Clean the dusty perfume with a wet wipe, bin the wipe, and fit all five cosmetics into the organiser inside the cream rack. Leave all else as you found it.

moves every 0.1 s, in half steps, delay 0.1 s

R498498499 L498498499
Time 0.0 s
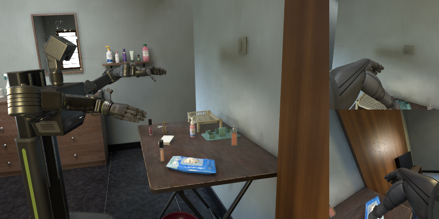C512 R472561497582547532546479414081t513490603i518589604m503590605r489590602l476588586e391531439 L493533614577550460438543435081t513510603i518411604m503411605r489410602l476412586e407535680

hold
Li501500500r500509501l500502501
Lm501500500r500536496l502520506
Li502500500m502500500r502554473l505545497
R497500501 Lr502546457l506553474
Lr502523461l504535460
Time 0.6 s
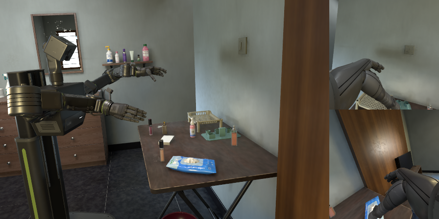C512 R473561497582547532546479414081t513490603i518589604m503590605r489590602l476588586e391531439 L493533614577550460438543435081t513510603i519411604m504411605r489444598l478432591e407535680

Lr501504479
Ll500499486
Lr500500496l500499496
Rm500499500 Lr500500496l500500498
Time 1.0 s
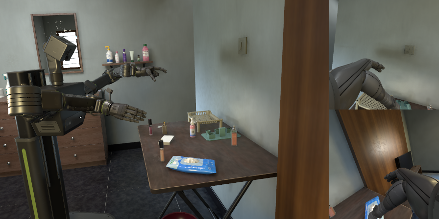C512 R472561497582547532546479414081t513490603i518589604m503590605r489590602l476588586e391531439 L493533614577550460438543435081t513511603i520411604m505411605r492467559l482467552e407535680

Ri498500500m500484499r500491501l500498501
Ri496500500m500463488r500464495l502480506
Ri496500500m501452468r502446473l505455497
Ri497500500m502463463r502455456l506447474
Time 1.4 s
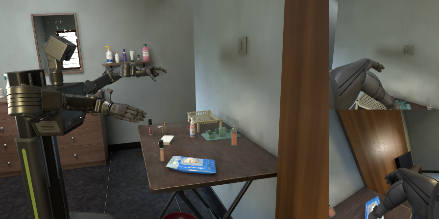C512 R472561497582547532546479414079t513490603i516589604m503573604r489578603l477583588e391531439 L493533614577550460438543435081t513511603i520411604m505411605r492467555l482467550e407535680

Rm502482472l504465460
hold
Rm500498494l500501486
Rm500500496r500500498l500501496
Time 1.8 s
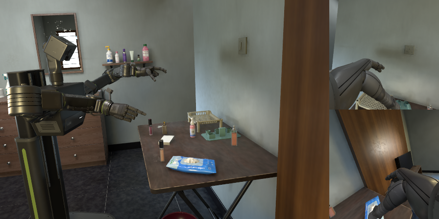C512 R472561497582547532546479414061t513489603i513589604m505537567r491533560l482532555e391531439 L493533614577550460438543435081t513511603i520411604m505411605r492467555l482467550e407535680

Rm500500496r500500496l500500498 B500498501
B501492503
Rm500500499r500500498 L496498498 B503483506
B504475509
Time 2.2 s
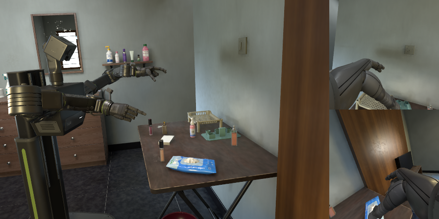C512 R473561497582547533546479414061t513489603i513589604m505536562r491533556l482533551e391531438 L492533614577550460438543434081t513511603i520411604m505411605r492467555l482467550e406535679

B505467512
B507460515
B508453518
B509447520
